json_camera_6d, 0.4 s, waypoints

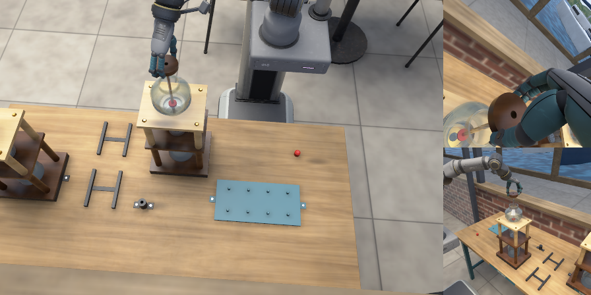R -136 -202 867, -2 45 89, -39 82 -42, 51, tips 14 4 105, 18 68 105, 3 68 105. Base. Camera 1206, 3 -44 -90
{"arm": {"position": [-0.136, -0.202, 0.867], "rotation": [0.920, 0.359, -0.156, -0.391, 0.820, -0.419], "gripper": 0.051, "thumb": [0.014, 0.004, 0.105], "index": [0.018, 0.068, 0.105], "middle": [0.003, 0.068, 0.105]}, "base": [0.000, 0.000, 0.000]}

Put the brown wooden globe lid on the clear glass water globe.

{"arm": {"position": [-0.135, -0.199, 0.875], "rotation": [0.920, 0.359, -0.156, -0.391, 0.820, -0.417], "gripper": 0.037, "thumb": [0.014, 0.025, 0.103], "index": [0.017, 0.055, 0.103], "middle": [0.003, 0.061, 0.104]}, "base": [0.000, 0.000, 0.000]}
